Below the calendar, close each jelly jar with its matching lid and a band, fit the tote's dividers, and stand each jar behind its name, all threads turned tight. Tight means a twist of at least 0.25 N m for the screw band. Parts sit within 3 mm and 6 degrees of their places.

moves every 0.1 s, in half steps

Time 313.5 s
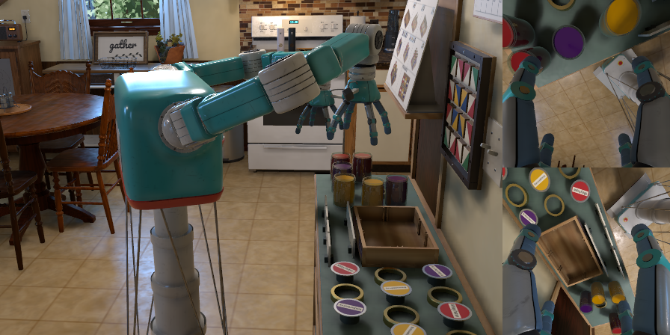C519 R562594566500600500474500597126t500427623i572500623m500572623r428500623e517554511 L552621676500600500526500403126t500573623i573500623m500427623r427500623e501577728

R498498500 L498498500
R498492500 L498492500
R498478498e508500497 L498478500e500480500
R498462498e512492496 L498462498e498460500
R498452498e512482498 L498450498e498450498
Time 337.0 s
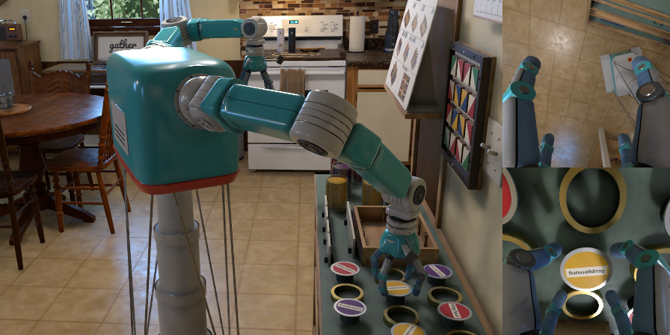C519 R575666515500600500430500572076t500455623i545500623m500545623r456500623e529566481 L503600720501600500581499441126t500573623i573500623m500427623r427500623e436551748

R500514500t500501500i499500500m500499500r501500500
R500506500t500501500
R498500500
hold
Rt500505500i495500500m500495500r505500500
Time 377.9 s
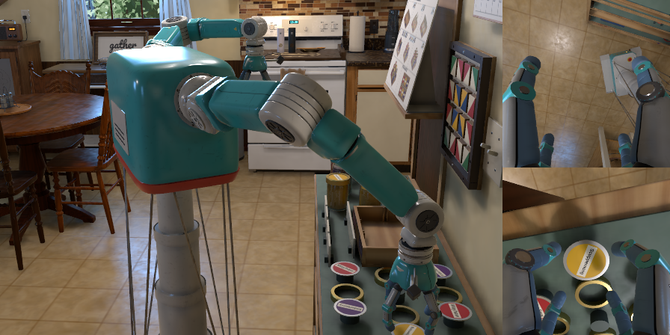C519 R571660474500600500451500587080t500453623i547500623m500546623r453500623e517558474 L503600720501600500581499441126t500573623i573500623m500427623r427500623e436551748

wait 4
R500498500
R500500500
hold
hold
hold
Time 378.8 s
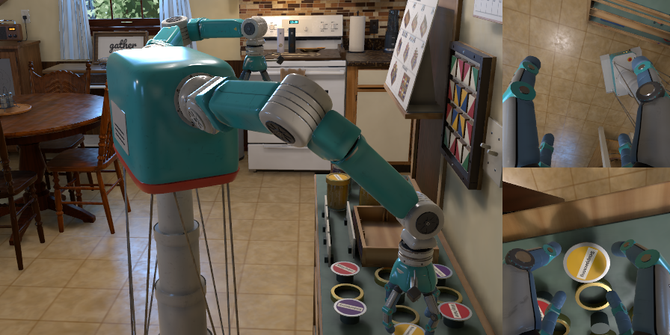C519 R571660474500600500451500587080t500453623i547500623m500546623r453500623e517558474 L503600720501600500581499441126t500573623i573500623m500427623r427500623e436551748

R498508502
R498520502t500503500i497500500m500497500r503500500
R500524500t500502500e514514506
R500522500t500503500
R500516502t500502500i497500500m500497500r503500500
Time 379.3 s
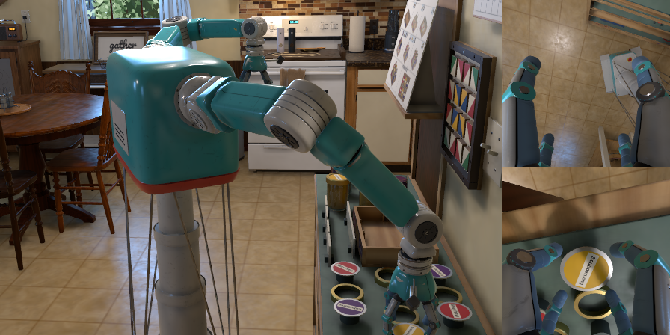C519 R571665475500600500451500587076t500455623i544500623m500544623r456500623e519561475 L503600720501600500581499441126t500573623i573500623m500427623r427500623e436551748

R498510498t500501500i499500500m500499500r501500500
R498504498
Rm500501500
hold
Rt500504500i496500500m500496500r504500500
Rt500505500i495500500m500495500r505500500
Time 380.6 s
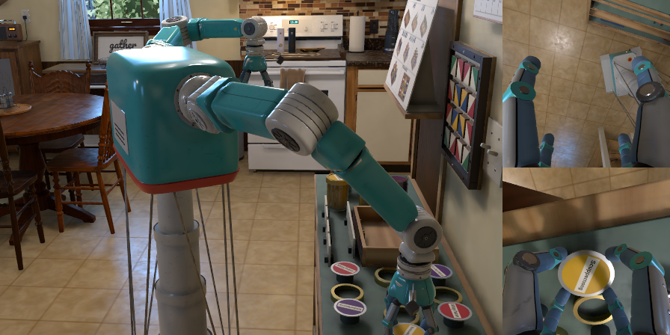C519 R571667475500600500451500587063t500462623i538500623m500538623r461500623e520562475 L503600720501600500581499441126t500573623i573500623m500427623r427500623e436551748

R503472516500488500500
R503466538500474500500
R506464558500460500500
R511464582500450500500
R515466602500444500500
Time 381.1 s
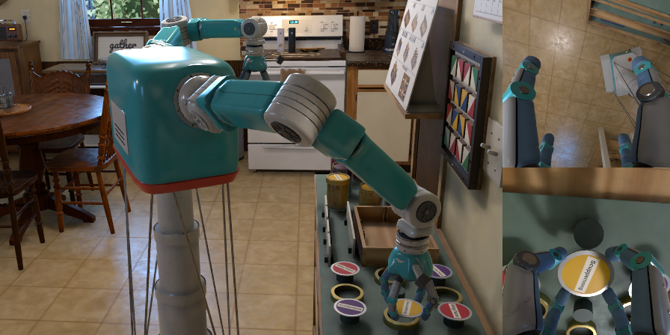C519 R573659487500600500428500570063t500462623i538500623m500538623r461500623e519558475 L503600720501600500581499441126t500573623i573500623m500427623r427500623e436551748

R516470612500440500500
R518474618502440500500
R518478620502442500500
R518480620500444500500
R518480620500444500500
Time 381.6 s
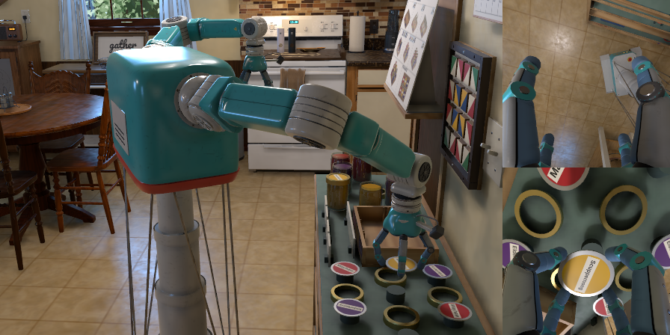C519 R578653520500600500402500521063t500462623i538500623m500538623r461500623e528564481 L503600720501600500581499441126t500573623i573500623m500427623r427500623e436551748

R516482622500444500500
R512482622500444500500
R510482620500444500500e558528562
R508482620502444498500e556520568
R504482622502444498500
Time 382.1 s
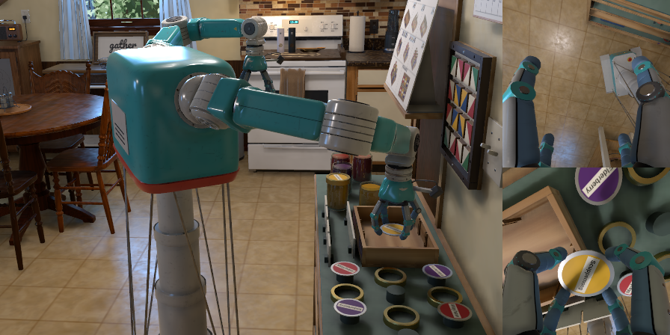C519 R582648553500600500405500468063t500462623i538500623m500538623r461500623e544572496 L503600720501600500581499441126t500573623i573500623m500427623r427500623e435551748

R502482622500444500500
R500482622500444500500
R498482620500446500500
R494482620500446498500
R492482622502444498500
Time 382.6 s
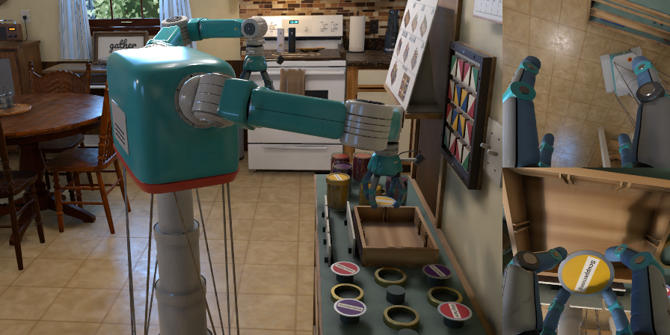C519 R582644587500600500435500424063t500462623i538500623m500538623r461500623e556577521 L503600720501600500581499441126t500573623i573500623m500427623r427500623e435551748

R492482620502444500500
R492482614500448500500r502499500
R493484608500452498500r502499500
R493486590502458498500r502499500
R492488572502466500500r502499500
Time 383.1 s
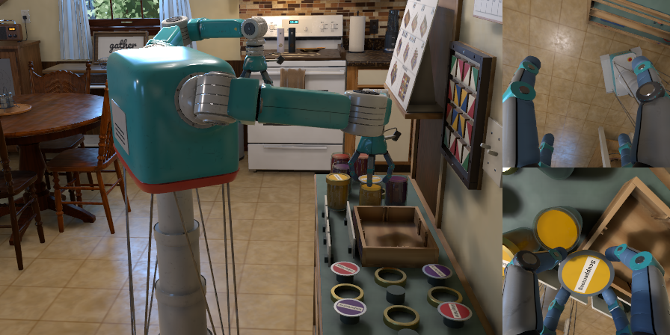C519 R581641617500600500477500403063t500462623i538500623m500538623r461500623e559577548 L503600720501600500581499441126t500573623i573500623m500427623r427500623e436551748

R496490552500476500500
R497492534500484500500
R497494516i498499499r502499499
R498498504i498499499r502499499
Ri498499500
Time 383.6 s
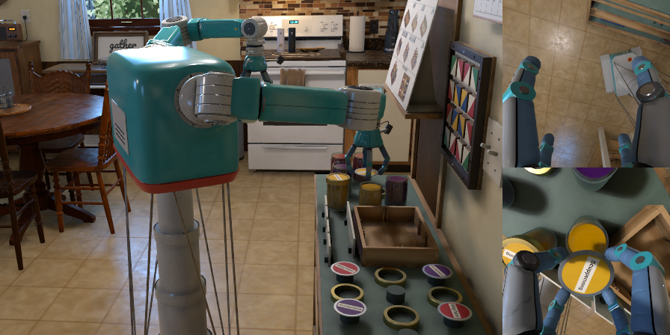C519 R580639626500600500490500401063t500462623i538500623m500538623r462500623e558577557 L503600720500600500581499441126t500573623i573500623m500427623r427500623e436551748

Ri498499500r502499500
R500498500i498499500r502499500
R506504504i498499500r502499500
R514514510i498499500r502499500
R516524513i498499500r502499500
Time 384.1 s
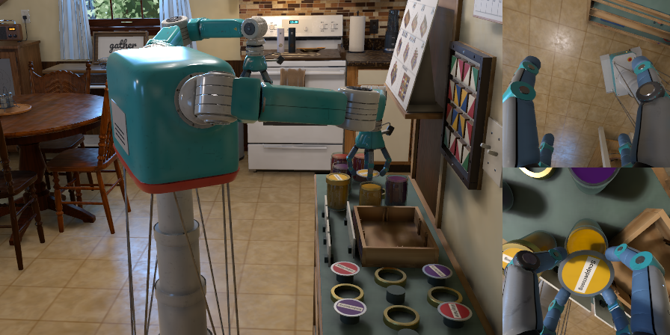C519 R582641627500600500490500401063t500462623i538500623m500538623r462500623e557578559 L503600720501600500581499441126t500573623i573500623m500427623r427500623e436551748

R516530513t500502500i498499500r502499500
R510530510i498499500r502499500
R504528504i498499500r502499500
R500520502i498499499
R500512500i498499499r502499499
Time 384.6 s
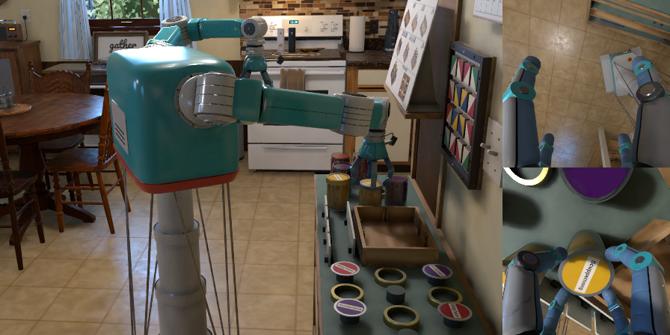C519 R585649629500600500490500401063t500462623i538500623m500538623r462500623e555582564 L503600720500600500581499441126t500573623i573500623m500427623r427500623e436551748

Ri498499499r502499499
R498500498i498499500r502499500
hold
hold
hold
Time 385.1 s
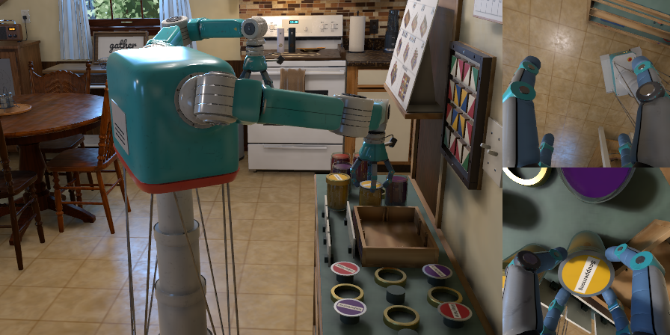C519 R585650629500600500490500401063t500462623i538500623m500538623r462500623e555583564 L503600720500600500581499441126t500573623i573500623m500427623r427500623e436551748

hold
Rt500501500i499500500m500499500r501500500
Rt500499500i500500499m500499500r500500499
Rt500498500i502500500m500502500r498500500
Rt500497500i503500500m500503500r497500500
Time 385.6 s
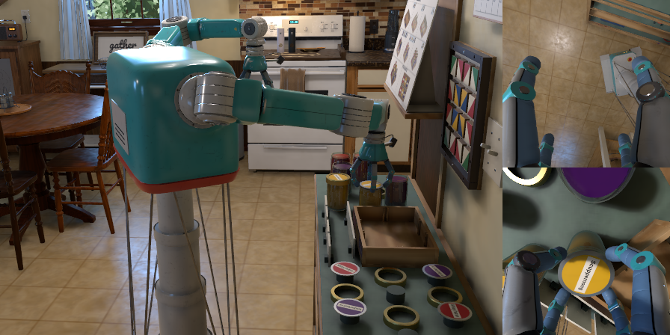C519 R585650629500600500490500401064t500461623i539500623m500539624r461500623e555583564 L503600720500600500581499441126t500573623i573500623m500427623r427500623e436551748

Rt500496500i504500500m500505500r496500500
Rt500495500i505500500m500506500r495500500
Rm500504500
hold
hold
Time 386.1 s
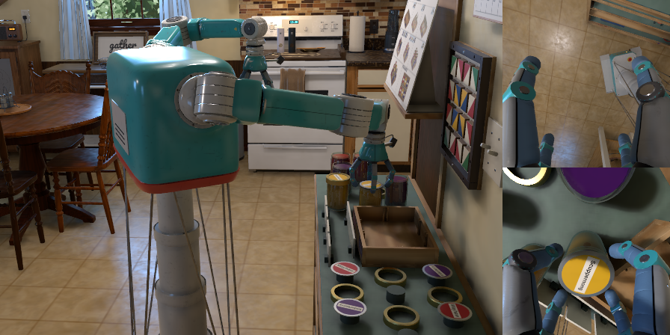C519 R585651629500600500490500401075t500456623i544500623m500544624r456500623e555583564 L503600720500600500581499441126t500573623i573500623m500427623r427500623e436551748

hold
R498490498
R498476496500498500500
R495464482500494500500t500494500i507500500m500506500r494500500
R491458458500490500500
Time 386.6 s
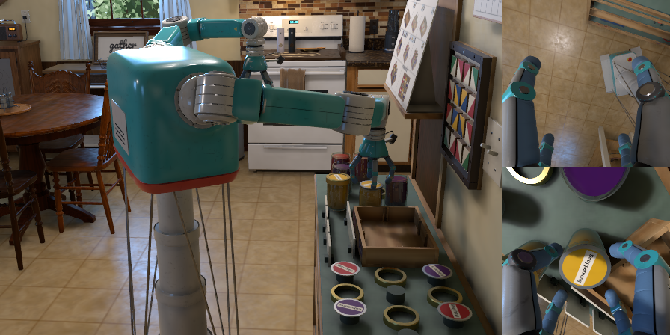C519 R584647628500600500492500400077t500455623i545500623m500545624r455500623e556581562 L503600720500600500581499441126t500573623i573500623m500427623r427500623e436551748

R484462434500486500500
R475472411500480500500
R469488395500476500500i501500500
R464500387500476500500r499500500
R462510385500476500500
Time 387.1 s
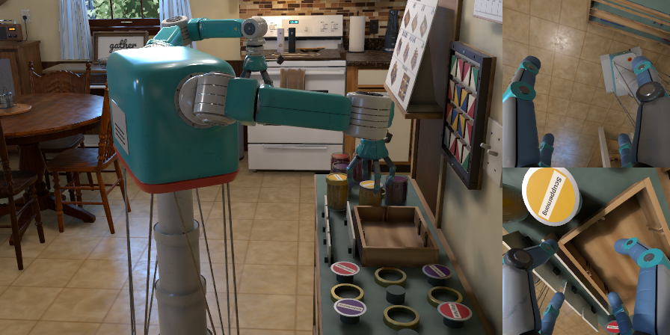C519 R578642603501600500510500401087t500450623i551500623m500550624r450500623e559576534 L503600720500600500581499441126t500573623i573500623m500427623r427500623e436551748

R460516385500476500500
R460520385498478502500
R460520387498478502500
R460520387500478500500
R460520387500478500500
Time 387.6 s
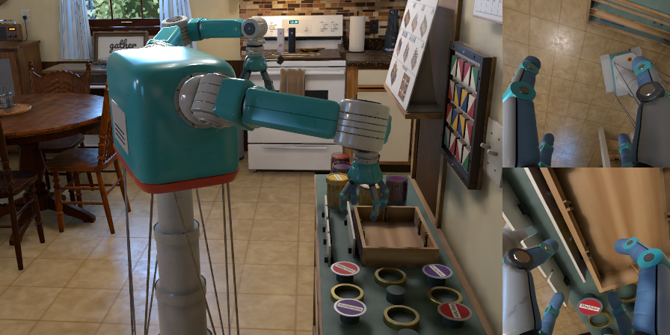C519 R567647572501600500532500405087t500450623i551500623m500550624r450500623e549573504 L503600720500600500581499441126t500573623i573500623m500427623r427500623e436551748

R460522387500476502500
R462522387500476502500
R462520387500478500500e436458432
R460522387500478500500
R463524393500480500500
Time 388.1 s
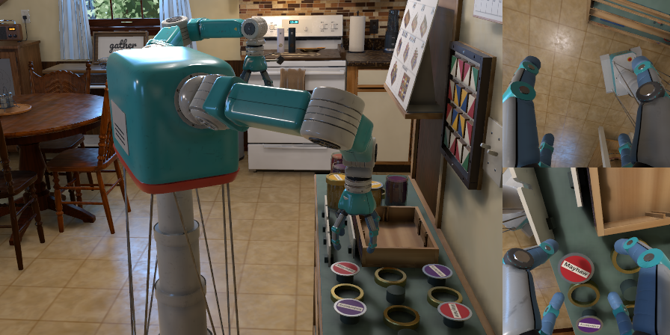C519 R557654541500600500552500415087t500450623i551500623m500550624r450500623e532564483 L503600720500600500581500441126t500573623i573500623m500427623r427500623e436551748

R467528399500482500500
R473530413500484500500
R480530431498488500500
R486528450498492500500
R493524466
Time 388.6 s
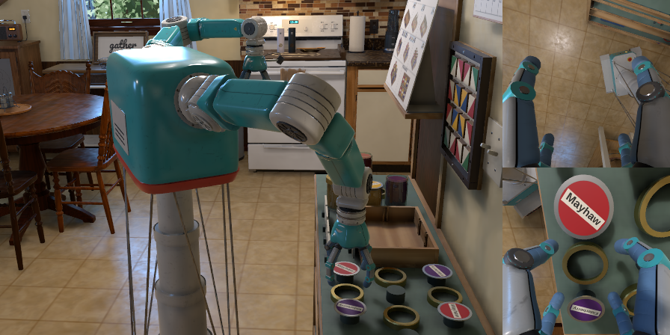C519 R550662520500600500563500422087t500450623i551500623m500550624r450500623e521558476 L503600720501600500581499441126t500573623i573500623m500427623r427500623e436551748

R495516480
hold
hold
hold
R500510502
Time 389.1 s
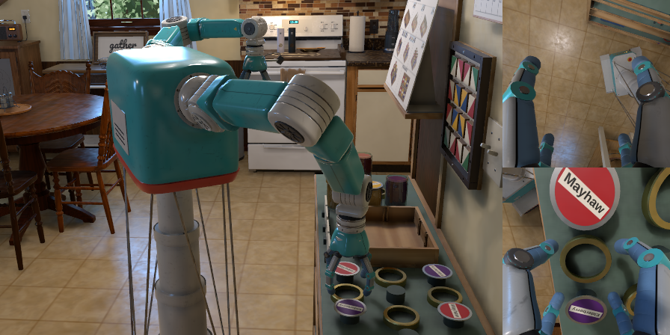C519 R550665517500600500563500422087t500450623i551500623m500550624r450500623e520559476 L503600720501600500581499441126t500573623i573500623m500427623r427500623e436551748

R498522504t500504500i496500500m500497500r504500500
R498528504t500503500i494500500m500495500r505500500
R500526502i497500500m500497500r503500500
R500520500t500503500i495500500m500495500r505500500
R498512500t500508499i489500499m500489499r512500499
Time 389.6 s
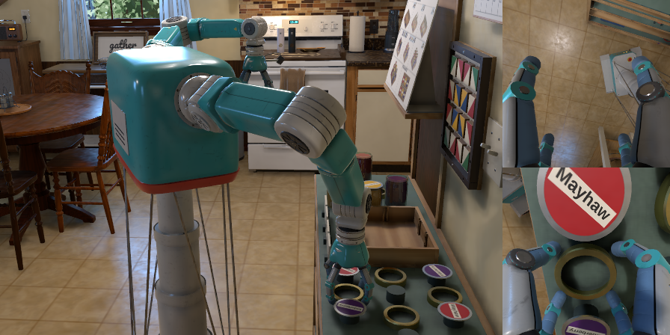C519 R550672518500600500563500422078t500454623i546500623m500545624r454500623e523564477 L503600720501600500581499441126t500573623i573500623m500427623r427500623e436551748

Rt500499500i498500500m500498500r502500500
Rt500498500i503500500m500503500r497500500
Rt500504500i500500501m500501500r500500501
Rt500505500i499500500r501500500
Ri499500500m500499500r501500500
Rt500505500i501500500m500501500r499500500
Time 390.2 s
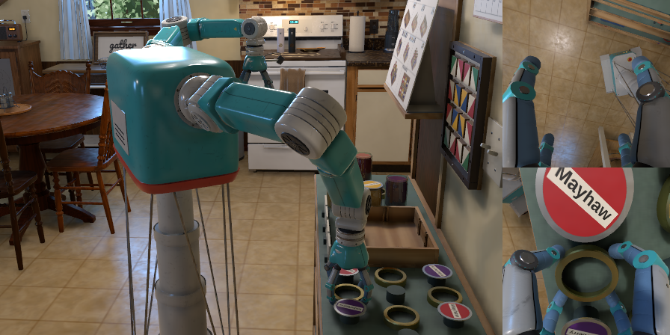C519 R550672518500600500563500422071t500459623i543500623m500543623r457500623e523564477 L503600720501600500581499441126t500573623i573500623m500427623r427500623e436551748

Rt500505500m500501500
Rt500505500
Rt500502499i494500499m500493499r506500499
Rt500505499i487500498m500485498r513500498
Rt500510497i481500496m500478496r519500496
Rt500511497
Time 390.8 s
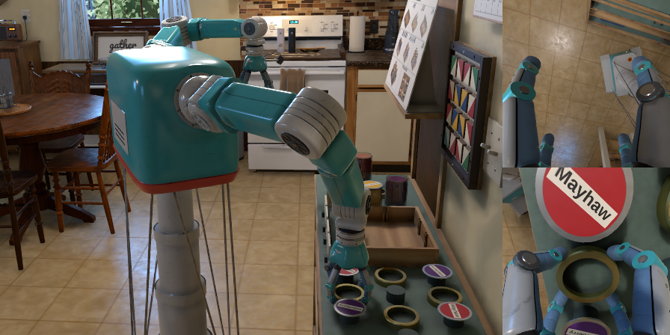C519 R550672518500600500563500422067t500462623i540500623m500542623r460500623e523564477 L503600720501600500581499441126t500573623i573500623m500427623r427500623e436551748

Ri484500497m500481496
hold
hold
R506486500
R516470499500498500500
R530456503500496500500
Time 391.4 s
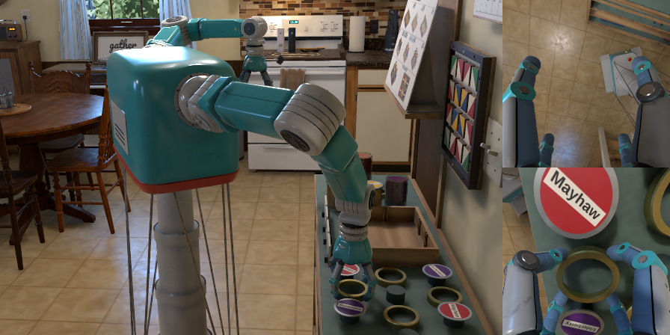C519 R552668518500600500564500423067t500462623i540500623m500542623r460500623e523563477 L503600720501600500581499441126t500573623i573500623m500427623r427500623e436551748

R540446511500496500500
R551436526500496500500
R555432546500496500500
R550438570500496500500
R541450591500496500500
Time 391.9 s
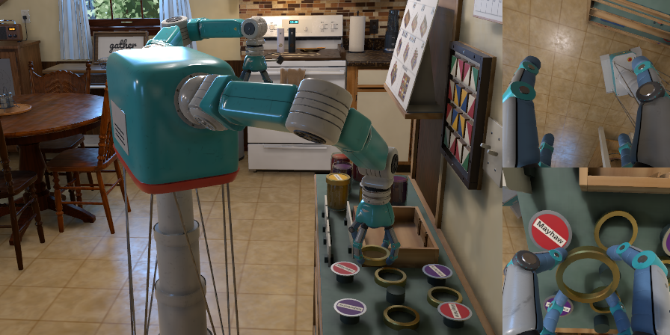C519 R566652531500600500567500425067t500462623i540500623m500542623r460500623e527560480 L503600720501600500581499441126t500573623i573500623m500427623r427500623e436551748

R531464605500496500500e559522546
R524474613500496500500e568526562
R520478617
R518482620500498500500
R518482618500496500500
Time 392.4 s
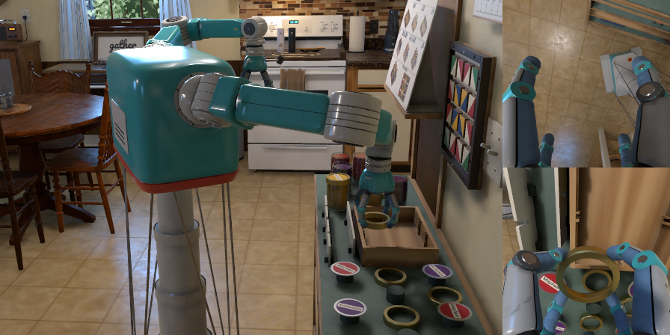C519 R573646563500600500569500427067t500462623i540500623m500542623r460500623e545568497 L503600720501600500581499441126t500573623i573500623m500427623r427500623e435551748

R520482617
R522482619
R522482619500498498500i484501497r516501497
R522482617500496498500i484501497r516501497
R522482615502496500500i484501497r516501497
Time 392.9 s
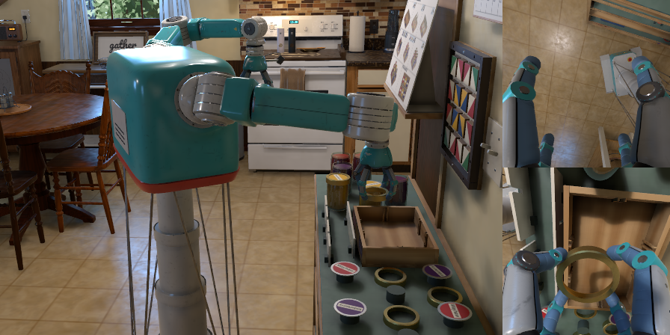C519 R579642595500600499571500429067t500462623i540500623m500542623r460500623e557574525 L503600720501600500581499441126t500573623i573500623m500427623r427500623e435551748

R522482611i484502497r516502497
R521484603500498498500i484502497r516502497
R519486587500496498500i484502497r516502497
R514488570i484502497r516502497
R509490548502498500500i484502497r516502497
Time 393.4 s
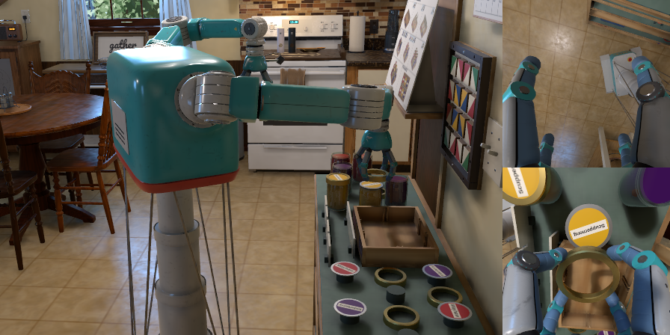C519 R584639620500600499572500431067t500462623i540500623m500542623r460500623e559575551 L503600720501600500581499441126t500573623i573500623m500427623r427500623e435551748

R505492532i484502497r516502497
R503494516500498498500i484502497r516502497
Ri484502497r516502497
R498498500i484502497r516502497
R498498498i484502497r516502497
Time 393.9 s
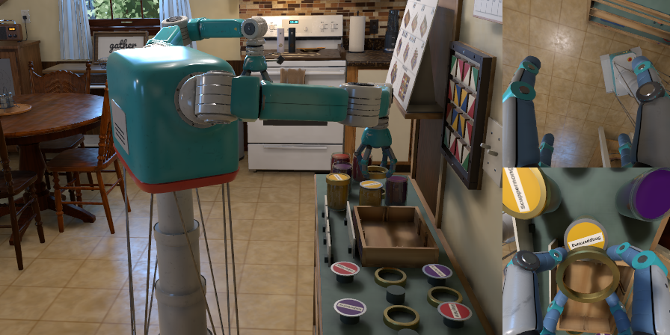C519 R585638623500600499573499432067t500462623i540500623m500542623r460500623e558575556 L503600720500600500581499441126t500573623i573500623m500427623r427500623e436551748

Ri484502497r516502497
Ri484502497r516502497
Ri484502497r516502497
Ri484502497r516502497
R498496498i484502497r516502497
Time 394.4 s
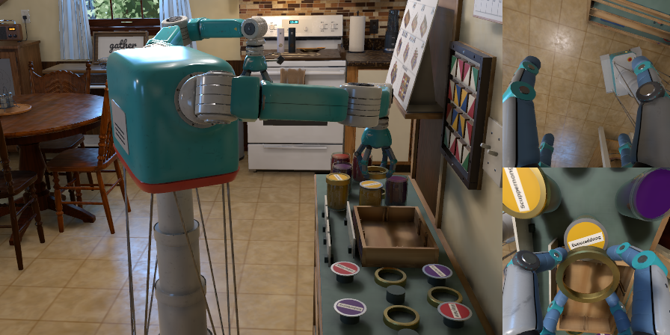C519 R585638623500600499573499432067t500462623i540500623m500542623r460500623e558575556 L503600720500600500581499441126t500573623i573500623m500427623r427500623e436551748

Ri484502497r516502497
Ri484503497r516503497
Ri484503497r516503497
R498500504i484503497r516503497
R496506514i484503497r516503497
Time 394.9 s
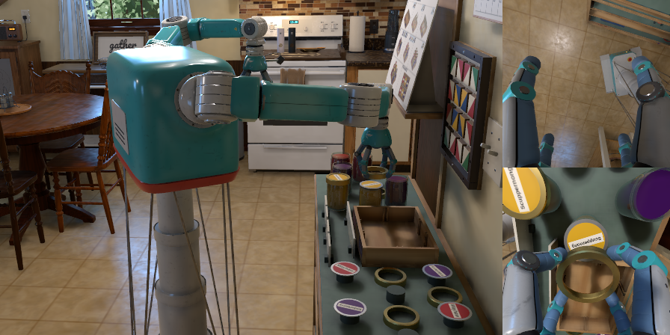C519 R585639623500600499573499432067t500462623i540500623m500542623r460500623e558575556 L503600720500600500581499441126t500573623i573500623m500427623r427500623e436551748

R495514522i484503497r516503497
R495518526i484503497r516503497
R497522524t500510498i484503497r516503497
R497524518i484503497r516503497
R496524510i484503497r516503497
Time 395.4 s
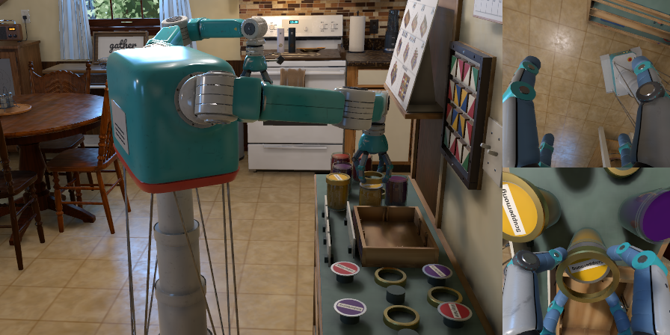C519 R584645629500600499573499432067t500462623i540500623m500542623r460500623e556578563 L503600720500600500581499441126t500573623i573500623m500427623r427500623e436551748

R498518504i484503497r516503497
R498510500i484503497r516503497
Ri484503497r516503497
Ri484503497r516503497
Ri484503497r516503497
Ri484503497r516503497
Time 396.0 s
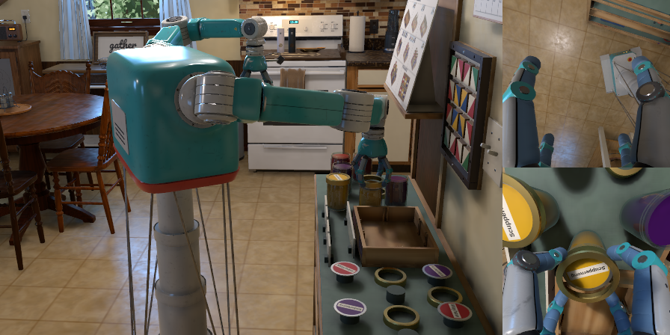C519 R584648629500600499573499432067t500462623i540500623m500542623r460500623e556580564 L503600720500600500581499441126t500573623i573500623m500427623r427500623e436551748

R498502500i484503497m500481496r516503497
R500510500i484503497r516503497
R500514500500522500500i484503497r516503497
R500510500500560500500i484503497r516503497
R500508498500586500500i484503497r516503497
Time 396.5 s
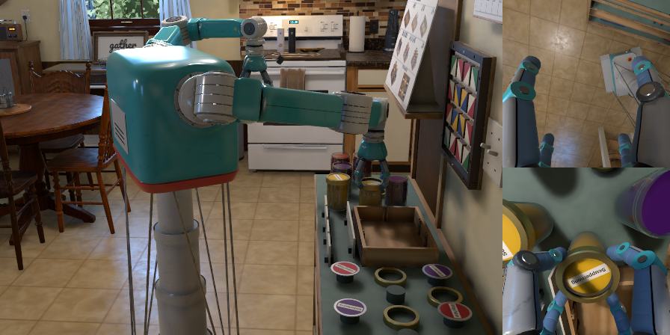C519 R584650630500600500550500414066t500462623i540500623m500542623r460500623e555581565 L503600720501600500581499441126t500573623i573500623m500427623r427500623e436551748

R502506498500594500500i485503497m500482497r516503497
R502506498500596502500i484503497r516503497
R502504498500596502500i485503497r516503497
R502504498498596500500i485503497r516503497
R502504498498596500500i485503497r516503497
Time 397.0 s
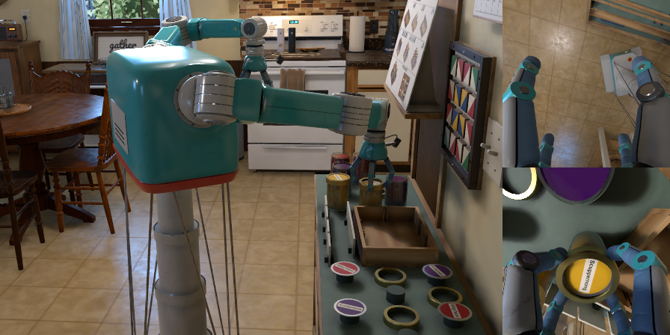C519 R585650630500600500465500406067t500462623i540500623m500542623r460500623e555582565 L503600720501600500581499441126t500573623i573500623m500427623r427500623e436551748

R502504496500596500500i485503497r516503497
R502504496500596500500i485503497r516503497
R502504496498596500500i485503497m500481496r516503497
R500504496498596500500i485503497m500482496r516503496
R500504494500596500500i485504497r516504497
